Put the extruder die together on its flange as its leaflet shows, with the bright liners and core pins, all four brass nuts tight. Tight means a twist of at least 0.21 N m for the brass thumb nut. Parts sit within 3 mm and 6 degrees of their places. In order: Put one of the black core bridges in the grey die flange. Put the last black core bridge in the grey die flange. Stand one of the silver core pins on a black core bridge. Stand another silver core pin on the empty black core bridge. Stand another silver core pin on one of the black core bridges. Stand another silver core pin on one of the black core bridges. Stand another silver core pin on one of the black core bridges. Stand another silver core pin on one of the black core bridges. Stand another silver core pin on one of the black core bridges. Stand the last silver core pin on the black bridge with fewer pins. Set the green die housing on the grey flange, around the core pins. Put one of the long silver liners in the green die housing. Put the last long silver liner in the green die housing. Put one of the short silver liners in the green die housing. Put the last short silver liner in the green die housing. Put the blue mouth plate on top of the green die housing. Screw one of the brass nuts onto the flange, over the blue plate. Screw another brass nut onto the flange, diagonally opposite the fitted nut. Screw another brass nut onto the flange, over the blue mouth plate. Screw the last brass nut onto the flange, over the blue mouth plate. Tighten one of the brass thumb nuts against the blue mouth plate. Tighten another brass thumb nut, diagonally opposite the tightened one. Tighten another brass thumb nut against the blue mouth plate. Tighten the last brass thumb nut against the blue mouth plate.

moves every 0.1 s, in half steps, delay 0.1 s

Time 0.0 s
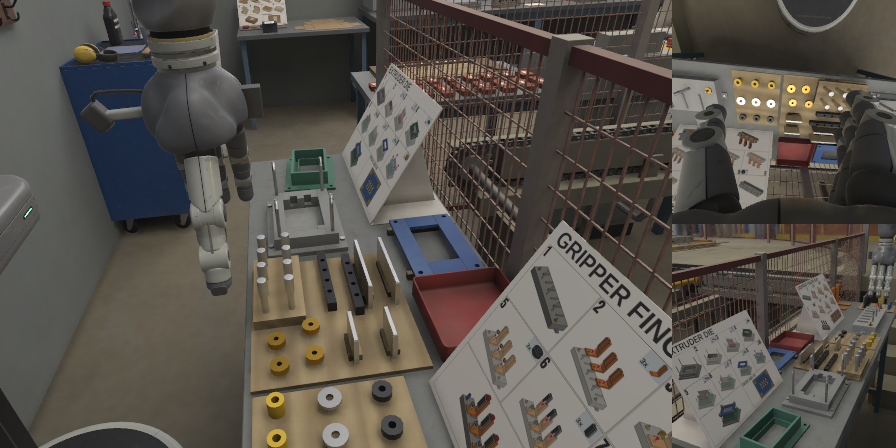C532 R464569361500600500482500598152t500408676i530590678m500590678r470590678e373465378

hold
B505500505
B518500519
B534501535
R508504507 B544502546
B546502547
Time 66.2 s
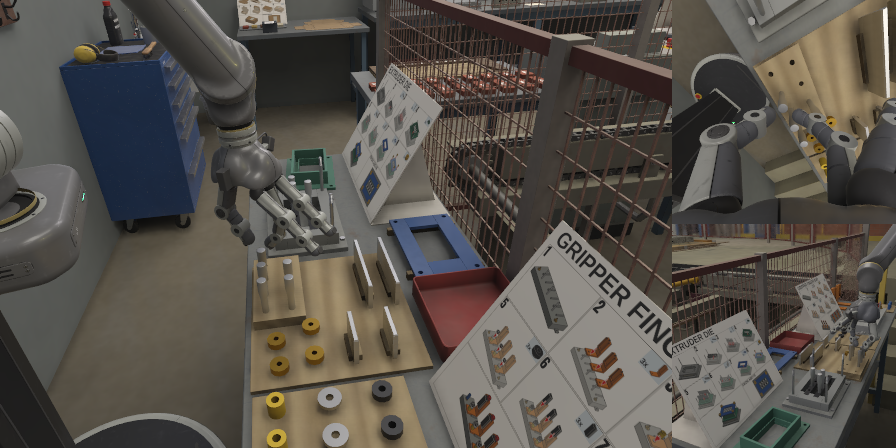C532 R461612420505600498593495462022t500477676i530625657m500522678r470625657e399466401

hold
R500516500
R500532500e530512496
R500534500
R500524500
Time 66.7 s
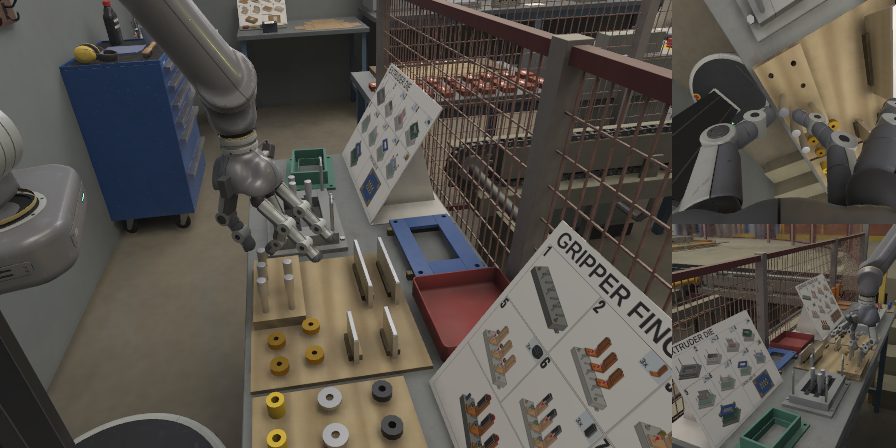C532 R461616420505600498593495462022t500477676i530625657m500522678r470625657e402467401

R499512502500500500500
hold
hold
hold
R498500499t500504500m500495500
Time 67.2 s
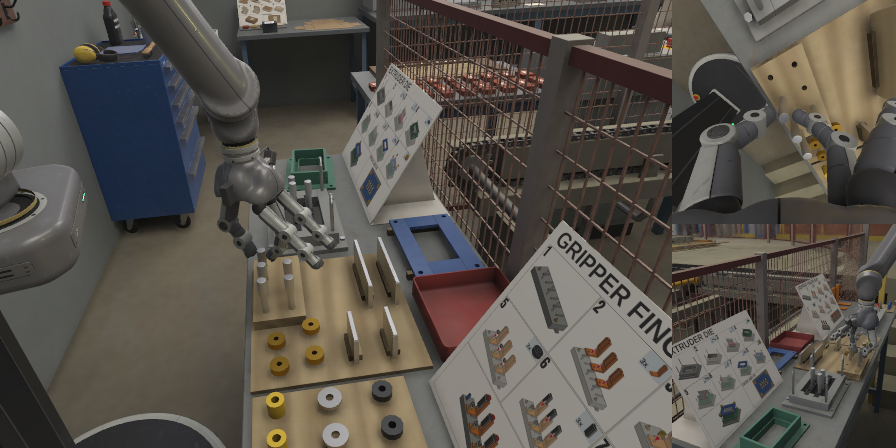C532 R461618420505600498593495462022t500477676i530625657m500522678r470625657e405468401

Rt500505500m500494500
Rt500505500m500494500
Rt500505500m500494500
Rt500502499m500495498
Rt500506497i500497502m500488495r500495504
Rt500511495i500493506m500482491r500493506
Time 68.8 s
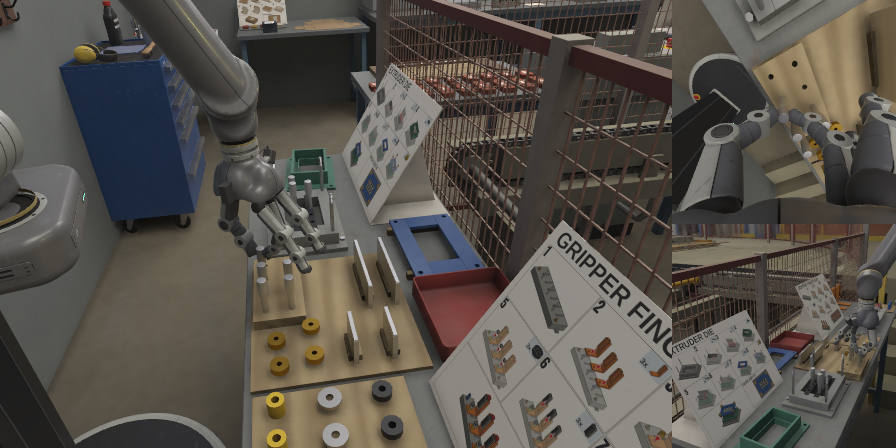C532 R461616420505600498593495462010t500482675i530603673m500515678r470601673e403467401

R501420503i500497501r500496502
R502416508
R505418516i500497501
R508422532499502502500i500497501r500499500
R512430548499506502500
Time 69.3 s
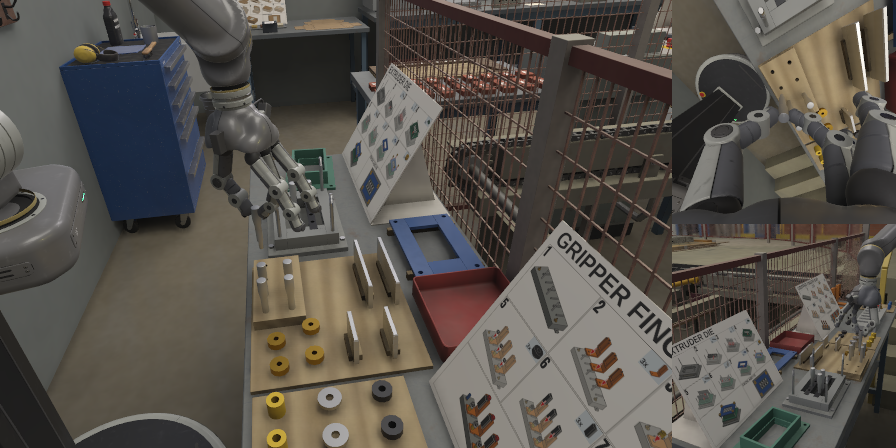C532 R462595422505600498592494462010t500482675i530597675m500515678r470595676e386462401

R518454571499510502500
R524478589500510500500
R526496599502510501500
R525504600502510501500
R525506600500510500500
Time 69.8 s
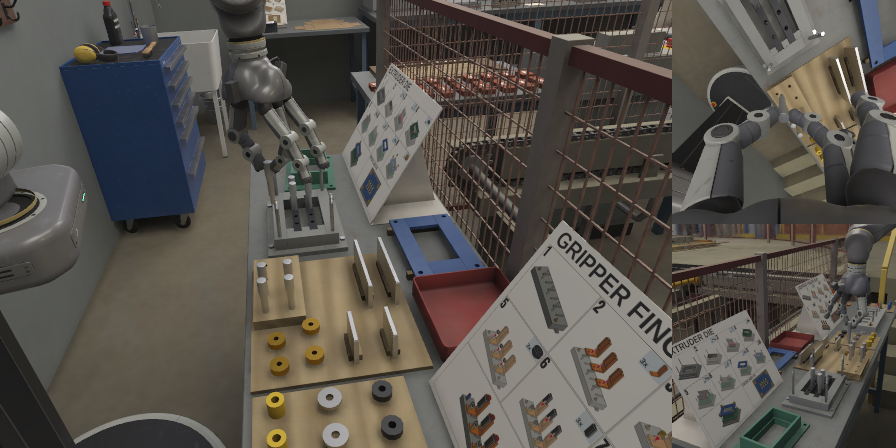C532 R467584442504600497589495455010t500482675i530595676m500515678r470594676e390463404

R526504599500510500500
R525504600501510498500
R523506599501512498500
R524508598503512499500
R525514596503510499500e555536542
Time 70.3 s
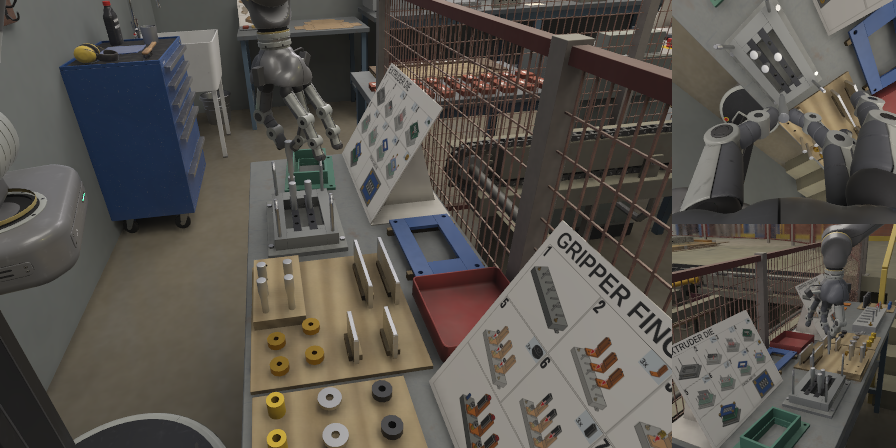C532 R474586469504600496584495446010t500482675i530595676m500515678r470594676e406470414

R519538577501508498500
R513562555501506498500
R508576532
R505576516
R502564505
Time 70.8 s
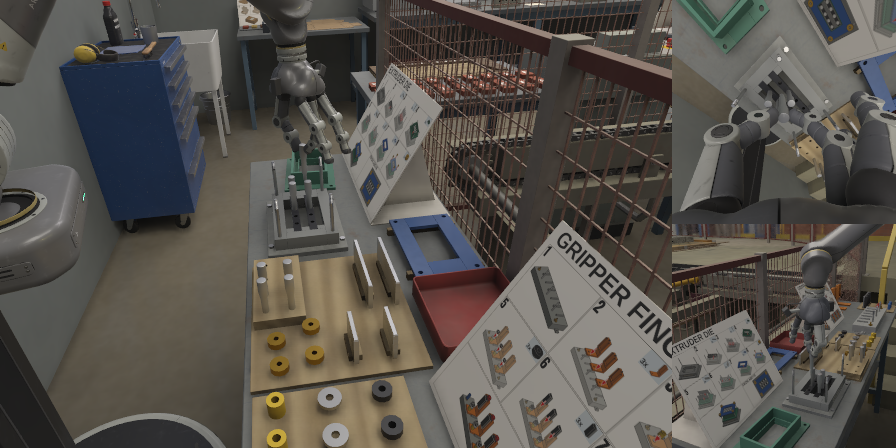C532 R478599488504600496580495440010t500482675i530595676m500515678r470594676e420481426

R500548500
R501526498
hold
hold
R498498499
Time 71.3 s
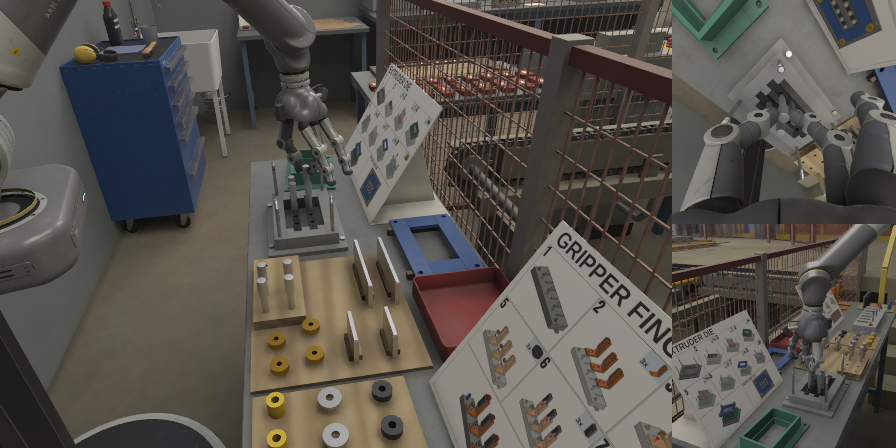C532 R479610489504600496580495440010t500482675i530595676m500515678r470594676e424485429

hold
hold
hold
R501502503
R502504505
R501506503
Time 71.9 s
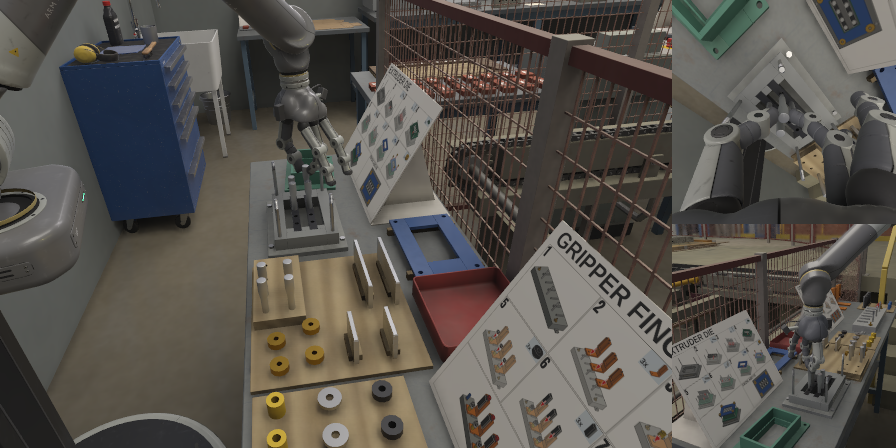C532 R479610489504600497580495440010t500482675i530595676m500515678r470594676e424485429

R500504500
R498504499
R498506499
R500512500
R500514500
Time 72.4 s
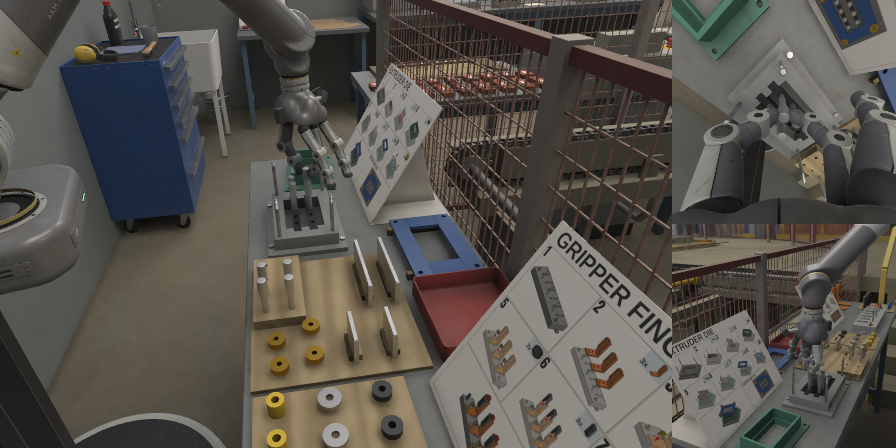C532 R479612489504600497580495440010t500482675i530595676m500515678r470594676e424485430

R501516498
R501516498
R500510500
hold
R498500499
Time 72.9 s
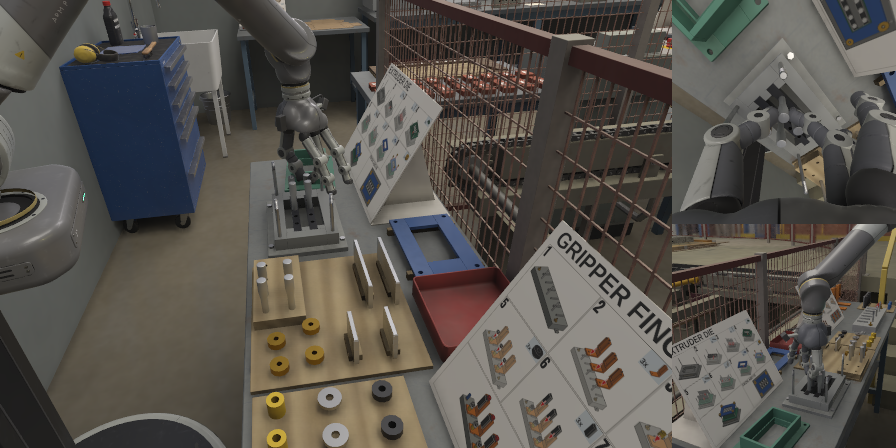C532 R479616490504600496580495440010t500482675i530595676m500515678r470594676e426487431

hold
Rt500509497m500486495
Rt500503499m500495498
Rt500499500m500501500
Rt500498500m500502500
Rt500497500m500503500
Rt500497500
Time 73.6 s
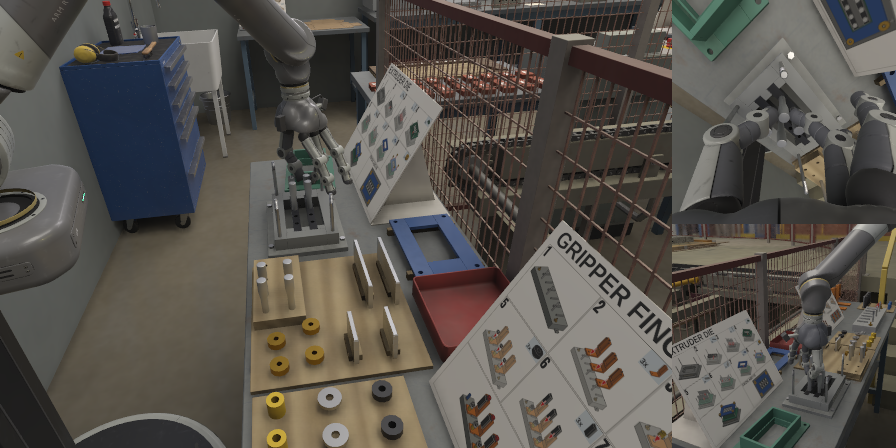C532 R479616489504600497580495440015t500479676i530595676m500518678r470594676e426487431

hold
Rt500499500i500510495m500502500r500510495
Rt500499500i500519489r500519489
Ri500520488m500502500r500520488
Ri500518488r500518488
Ri500511492r500513491
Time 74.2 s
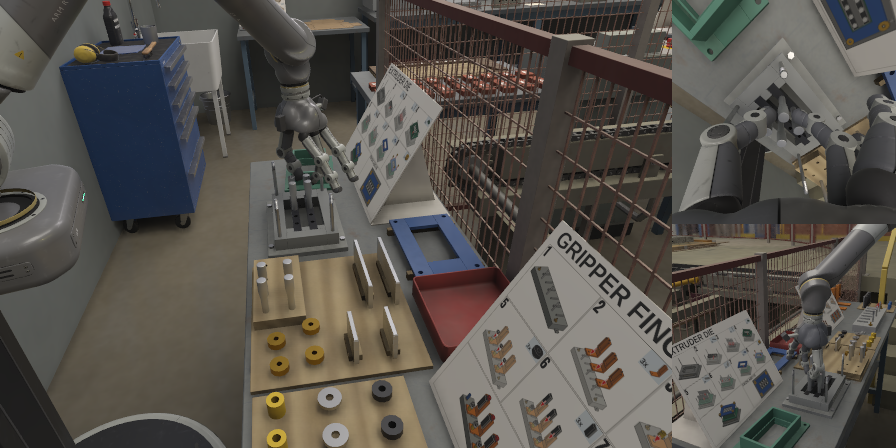C532 R479616489504600497580495440021t500477676i530614665m500521678r470613666e426487431

Ri500507494r500508494
Rr500504497
Ri500505496
R500496500i500505496
R500472500r500501499
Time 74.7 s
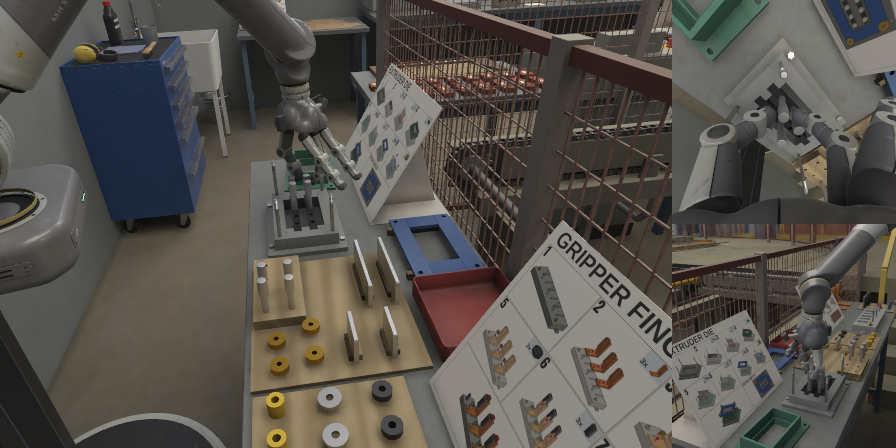C532 R479616489504600497580495440021t500477676i530623659m500522678r470623658e426487431

R501448494
R498444467502498501500r500502498
R495456438502494501500
R496474411500492500500e475464443
R496492400500490500500
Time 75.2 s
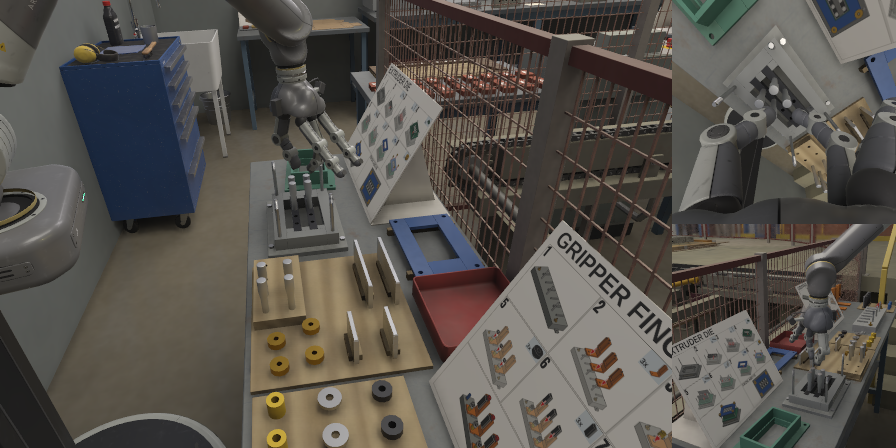C532 R478604480505600498582495442021t500477676i530623658m500522678r470623659e420480424

R494502394499490502500
R493502393499490502500
R494502391499490502500
R495502392499490502500
R495504392498490499500
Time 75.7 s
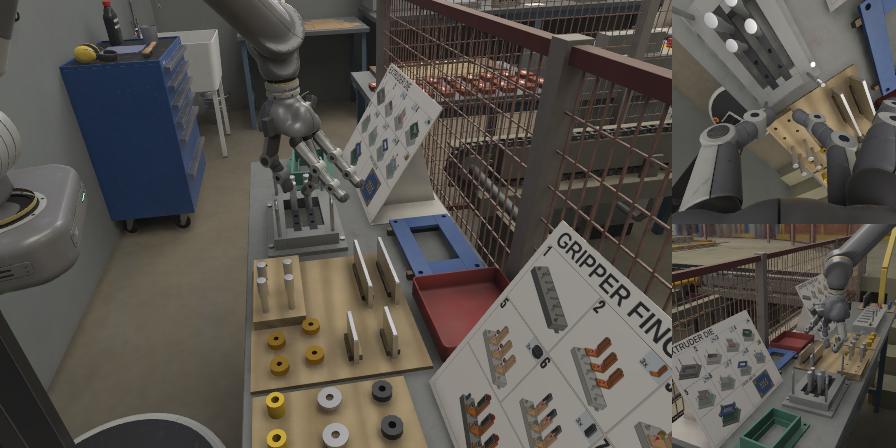C532 R476604451504600498587495451021t500477676i530623658m500522678r470623659e412472409

R494504394498490499500
R493502393499492502500
R494504394499492502500
R495510401499490502500
R495518415497490501500
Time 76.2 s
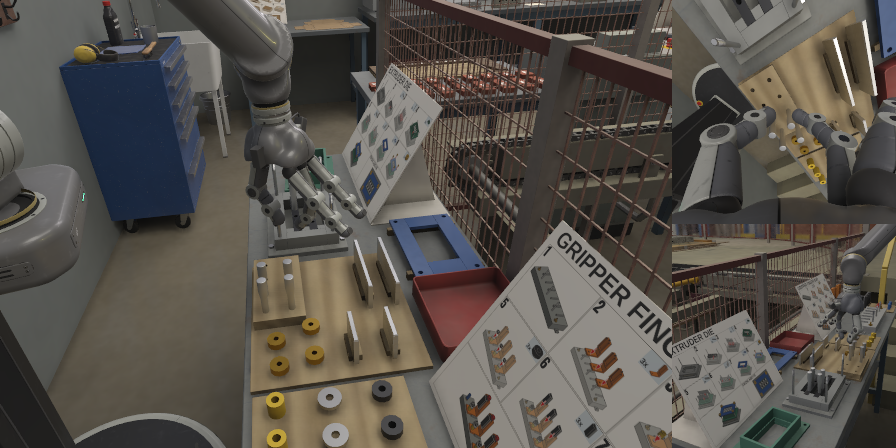C532 R475605421505600499591495459021t500477676i530623658m500522678r470623659e405468399

R498528442e511504476
R500534468
R499522486500500500500
R499506497
hold
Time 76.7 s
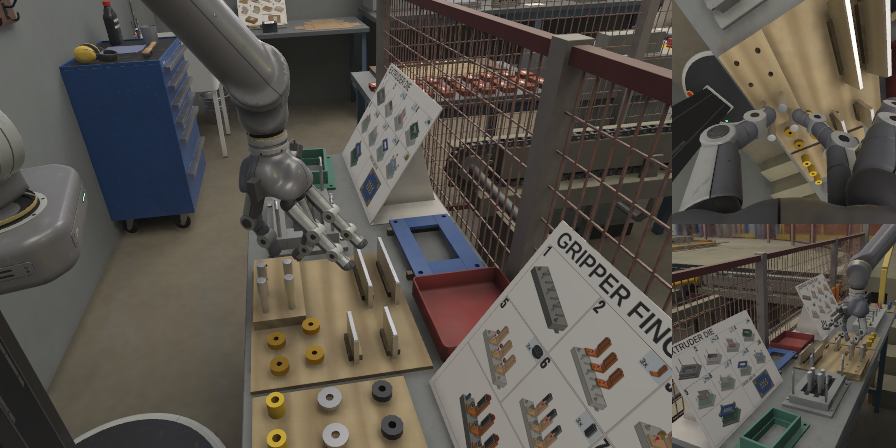C532 R474612410504600498593495462021t500477676i530623658m500522678r470623659e407469394

R500500500
hold
hold
hold
R500516500
R502532501
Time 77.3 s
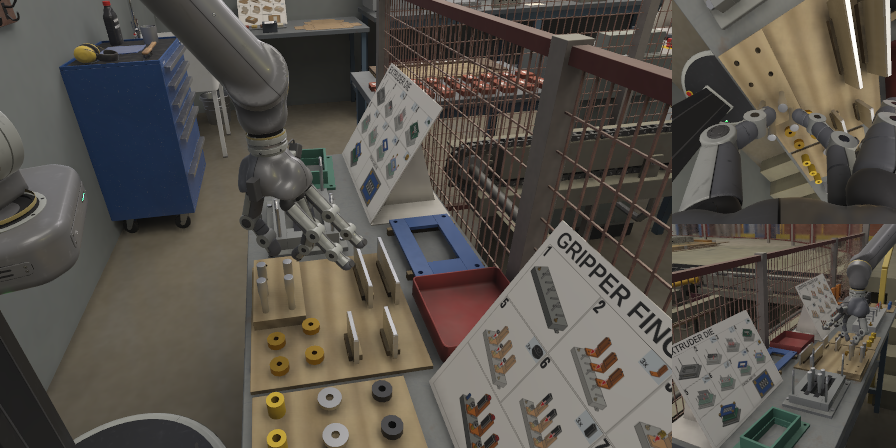C532 R474612410505600498593495462021t500477676i530623658m500522678r470623659e407469394

R502534501
R500524500
R497512501
hold
hold
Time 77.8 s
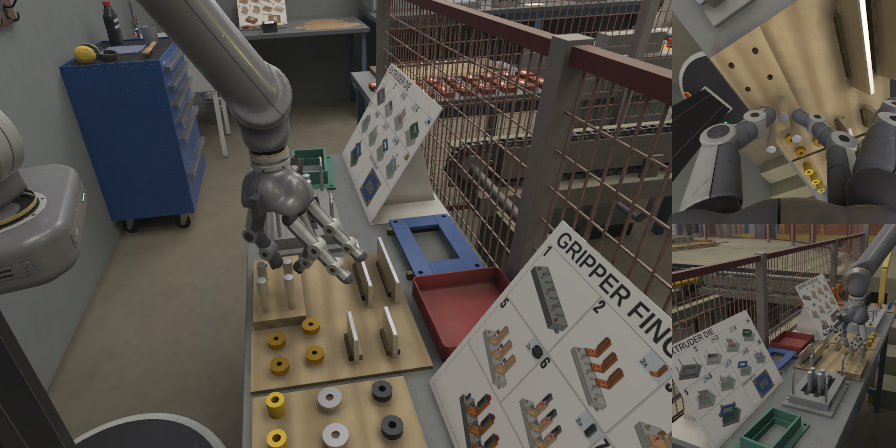C532 R474619410504600498593495462021t500477676i530623658m500522678r470623659e413472394

hold
Rt500504500m500494499r500502498
hold
Rt500504500m500494500
Rt500504500m500495500
Rt500502499i500501499m500497498
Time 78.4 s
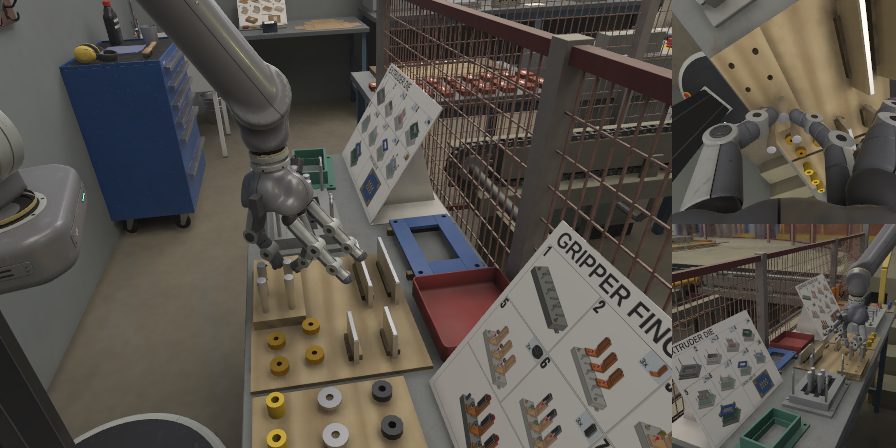C532 R474618410505600498593495462014t500480676i530623658m500517678r470622660e412472394

Rt500506497i500498501m500490495r500499500
Rt500511495i500494505m500483492r500496504
Ri500492506m500483493r500493506
Rt500511496i500493505m500483493r500493505
Ri500496503r500493505
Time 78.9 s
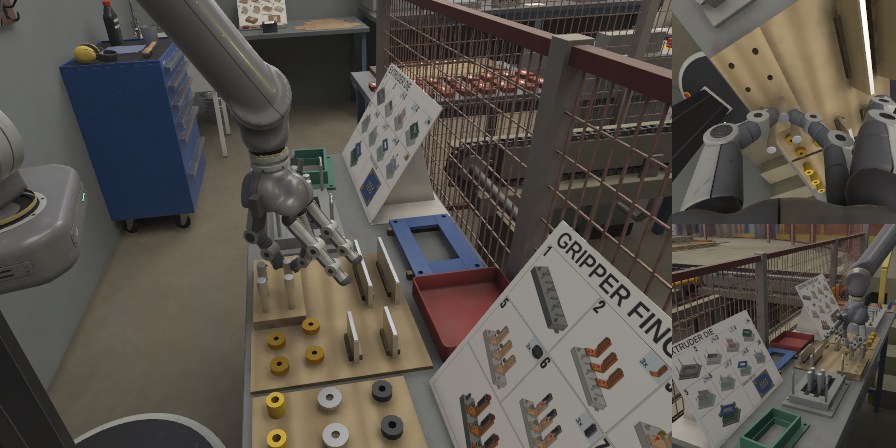C532 R474619410505600498593495462010t500481675i530612667m500515677r470616665e413472394

Ri500499501r500493505
Rr500493504
hold
R500486500
R501462498i500499500r500495503
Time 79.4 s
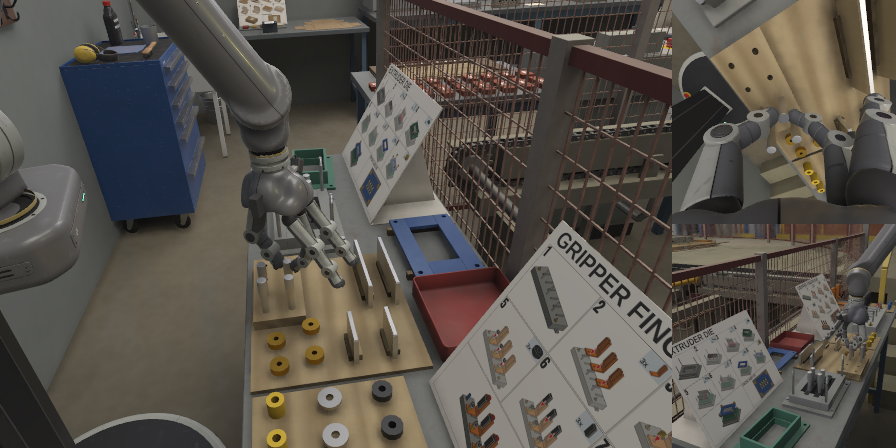C532 R474618410504600498593495462010t500482675i530609670m500515677r470605672e413472394

R500444509500498500500r500493503
R499440527500496500500
R499452547500486500500i500495503r500496502
R499472564500474500500i500493504r500496502
R498486579499466502500
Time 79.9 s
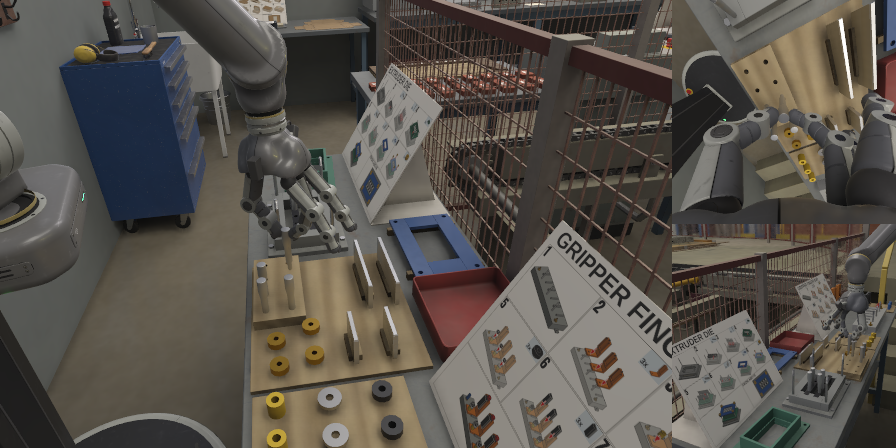C532 R474605418505600499595494470010t500482675i530605672m500515677r470598675e403467396

R499494589499464502500
R497496597500466500500i500497501
R497496597500466500500
R497494597502464501500i500497501
R499494598503464499500i500496501e530514516
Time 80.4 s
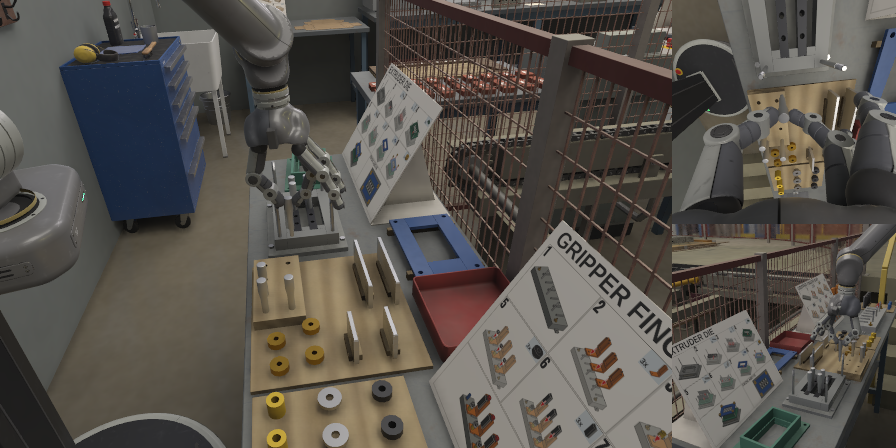C532 R474603443505600499600495503010t500482675i530598675m500515677r470595676e407469402

R498496595501466498500
R498498590500466500500
R498504579502468501500
R497512563502474501500
R497522542500484500500
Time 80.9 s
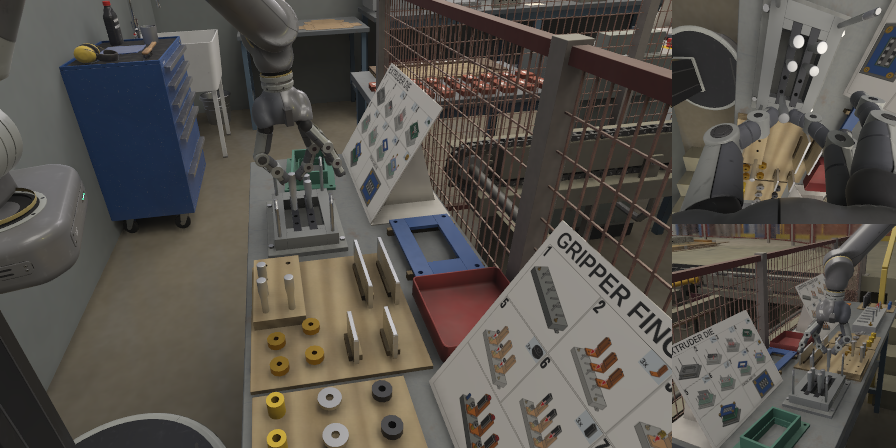C532 R473604467504600501594495534010t500482675i530594676m500515677r470595676e416474408

R500534525501492498500
R499530513
R500514504
hold
hold
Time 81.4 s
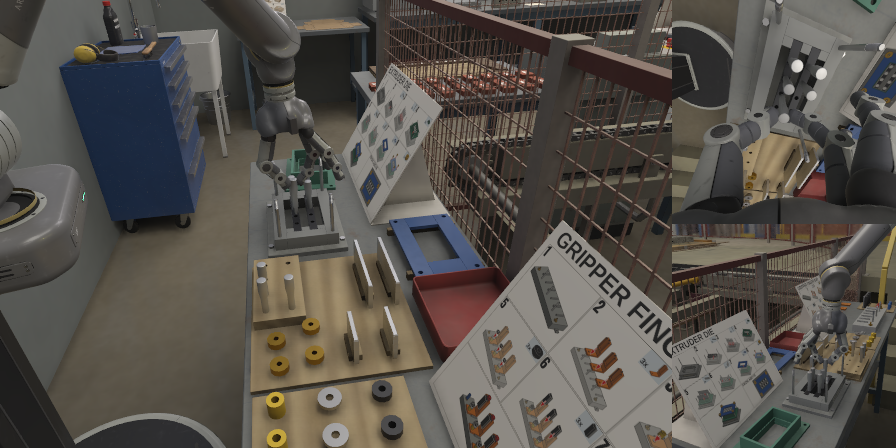C532 R473610472505600502592495539010t500482675i530594676m500515677r470595676e421478412

hold
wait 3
R497502501
R496504503502500501500
R496506503
R500506500
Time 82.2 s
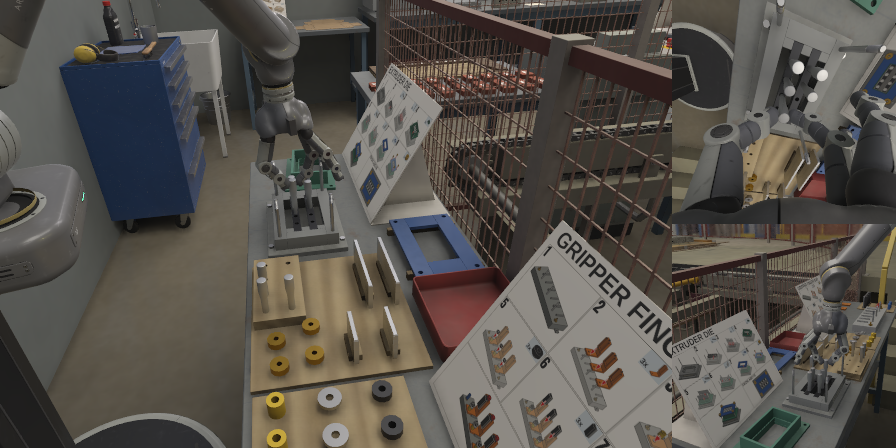C532 R473610472505600503592495539010t500482675i530594676m500515677r470595676e421478412

R501506498
R501506498
R499510497
R498514499
R500516500
